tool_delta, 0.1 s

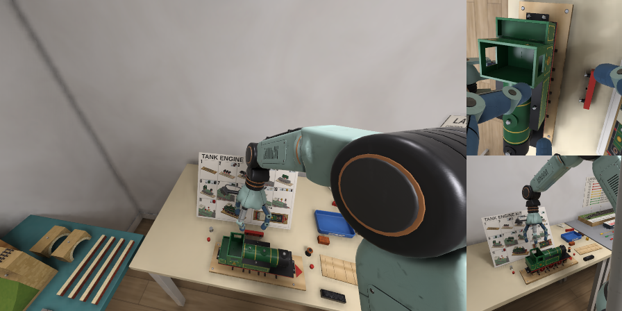R 44 548 309, -14 94 -30, 54 33 77, 79, tips 0 -23 147, 52 30 147, -52 30 146. Base. Camera 716, 0 63 78, 100 0 0

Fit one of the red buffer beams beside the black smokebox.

R492528522505492475499t500500500i500500500m500500500 B500500500
